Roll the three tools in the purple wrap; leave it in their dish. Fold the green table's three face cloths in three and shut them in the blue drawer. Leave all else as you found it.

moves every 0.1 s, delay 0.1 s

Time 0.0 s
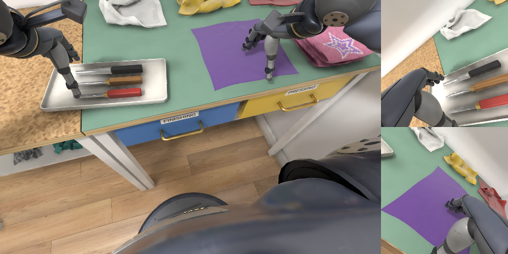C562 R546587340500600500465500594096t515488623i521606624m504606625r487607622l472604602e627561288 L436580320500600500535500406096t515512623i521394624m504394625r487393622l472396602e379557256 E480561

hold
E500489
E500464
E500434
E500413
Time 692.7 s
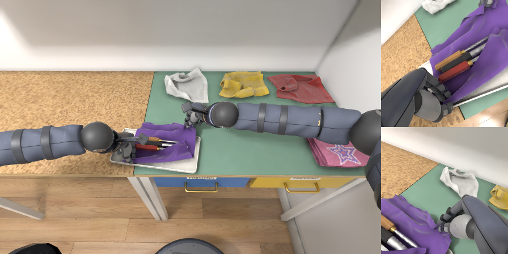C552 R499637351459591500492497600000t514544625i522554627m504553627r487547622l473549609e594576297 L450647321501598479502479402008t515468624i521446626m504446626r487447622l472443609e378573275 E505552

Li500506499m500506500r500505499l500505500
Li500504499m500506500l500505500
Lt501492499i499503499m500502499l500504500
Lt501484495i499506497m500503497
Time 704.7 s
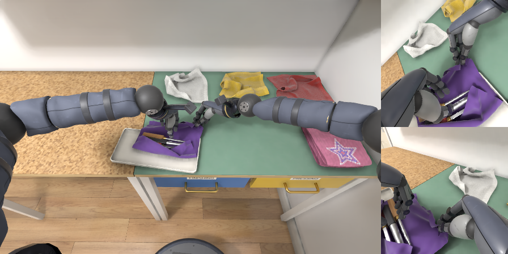C552 R508642357444580477462500592000t514544625i522554627m504553627r487547622l473549609e598576295 L488637341503597478482478404020t515471625i521436625m504436625r487435622l473433609e405577302 E505552

R501501500500498501500 L513506494497500501500
R501501500500498501500 L512507496496500501500
R501501501500498501500 L511507497497500500500
L507504499498500500500
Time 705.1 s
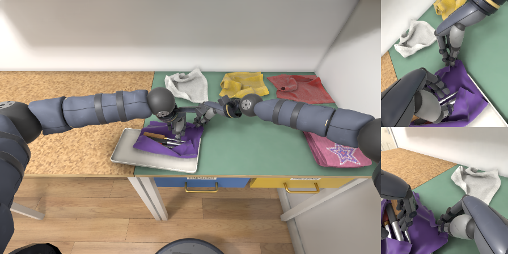C552 R509643357444579475459500591000t514544625i522554627m504553627r487547622l473549609e599578294 L493639339502596473482474405020t515471625i521436625m504436625r487435622l473433609e410579304 E505552

hold
L499500500
hold
hold
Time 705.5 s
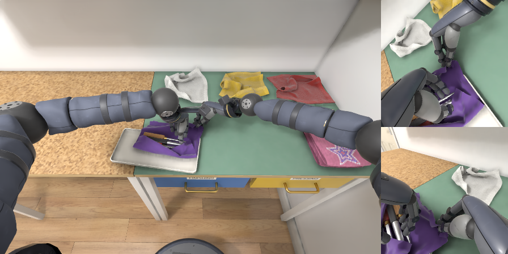C552 R509643357444579474458500591000t514544625i522554627m504553627r487547622l473549609e599579294 L495640339502596472482472406020t515471625i521436625m504436625r487435622l473433609e412580304 E505552

hold
R496499499500496500500e496526492 L504500500501500500500
R497500500500495500500e492548483 L507501501502501500500
R502503500500497499500e488549481 L509501501502501501500
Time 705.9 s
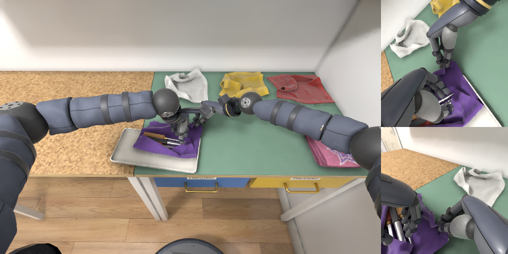C552 R508643357445579472454500589000t514544625i522554627m504553627r487547622l473549609e597589290 L496640339502596473482474405020t515471625i521436625m504436625r487435622l473433609e413580305 E505552

R504502501e489534485 L509501501503500501500
R503501501 L508503501503500500500
L506504500502500500500
hold
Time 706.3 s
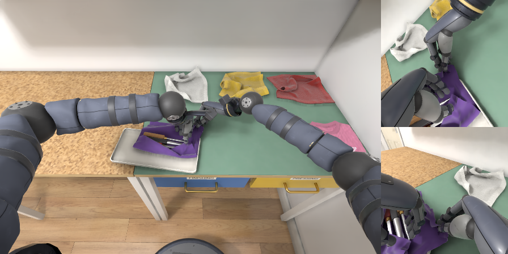C552 R509643357446579472453500588000t514544625i522554627m504553627r487547622l473549609e594598286 L499641339501597476482477404020t515471625i521436625m504436625r487435622l473433609e416581306 E505552

hold
L500500500
hold
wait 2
R500502501500504499500 L502503500
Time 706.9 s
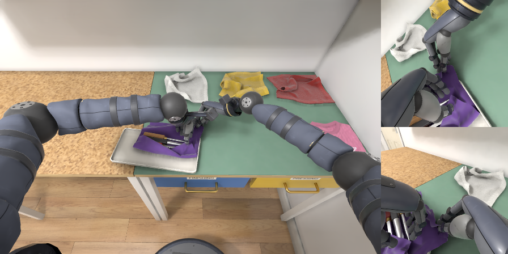C552 R509643357446579472453500588000t514544625i522554627m504553627r487547622l473549609e594598286 L499642339501597477482477404020t515471625i521436625m504436625r487435622l473433609e416581306 E505552

R500504501500507499500 L503507500501501500500
R500504500500506499500 L502509500
R501503500500504499500 L501508500
L501506500
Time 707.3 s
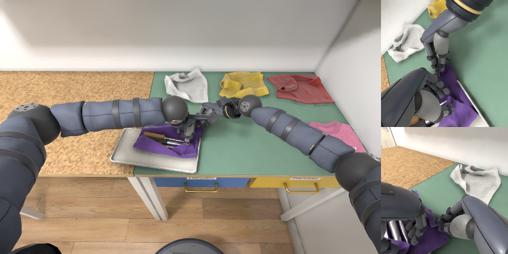C552 R509645358445580476460500592000t514544625i522554627m504553627r487547622l473549609e595598286 L500645340500597477481478404020t515471625i521436625m504436625r487435622l473433609e417583306 E505552

R500500500 L500504499
L499502498
L499501497e498496501
Le499497501
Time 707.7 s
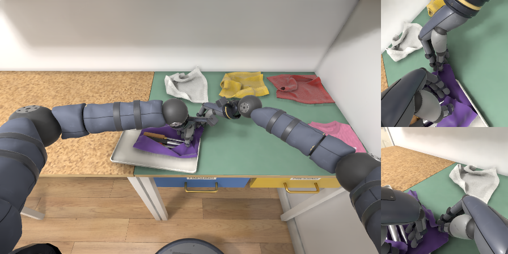C552 R509645358445580476461500592000t514544625i522554627m504553627r487547622l473549609e596598285 L500646339501597477481478404020t515471625i521436625m504436625r487435622l473433609e417583306 E505552

L500499499
hold
hold
Lt500495500i500504500m500504500r500505500l500504500
L500500499t500494500m500505500r500506500l500505500
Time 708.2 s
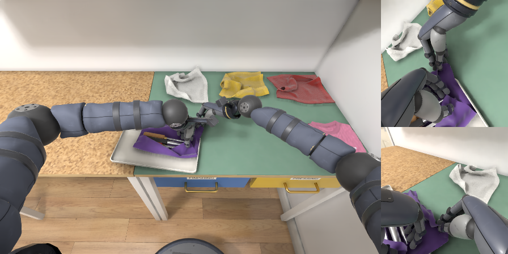C552 R509645358445580476461500592000t514544625i522554627m504553627r487547622l473549609e596598285 L500646338501597477481478404019t515471625i521436625m504436625r487436622l473433609e417583306 E505552

Lt500494500i500505500m500505500r500506500l500505500
L500500499t500494500i500505500m500505500r500506500l500505500
Lt500495500i500505500m500505500r500506500l500505500
Lt500495500i500505500m500505500r500506500l500505500
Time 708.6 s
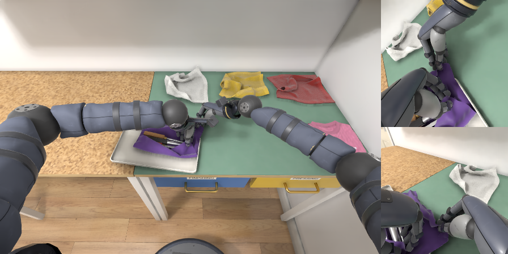C552 R509645358445580476461500592000t514544625i522554627m504553627r487547622l473549609e596598285 L500646338501597477481478404003t515462625i521443625m504444625r487445622l472441609e417583306 E505552

L500499500t500495500i500505500m500505500r500506499l500505500
Lt500494500i500505500m500505500r500506499l500505500
L500499500t500494499i500506499m500505500l500505500
Lt500493499i500507498m500506500l500505500
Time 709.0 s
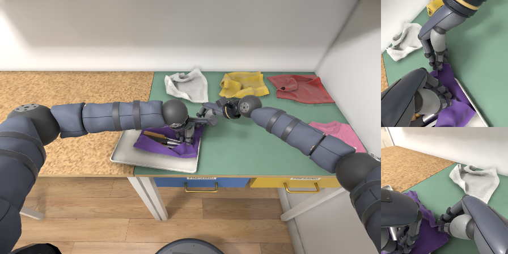C552 R509645358445580476461500592000t514544625i522554627m504553627r487547622l473549609e596598285 L500646338501597477481478404000t515460626i521447626m504449626r487452621l472448609e417583306 E505552

Lt500490496m500503498
Lt501481493i498510496m500505496
Lt502472489i498515494m501508495
hold
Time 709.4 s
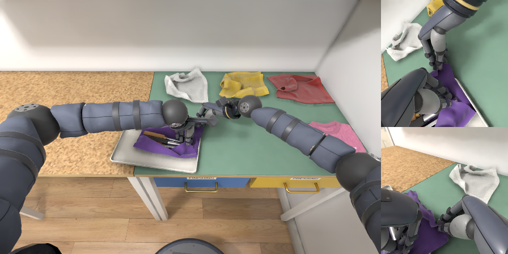C552 R509645358445580476461500592000t514544625i522554627m504553627r487547622l473549609e596598285 L500646338501597477481478404000t515459626i522449626m504449626r487453621l472451609e417583306 E505552

Lt503473490
Lm500509496
Li495512495
hold
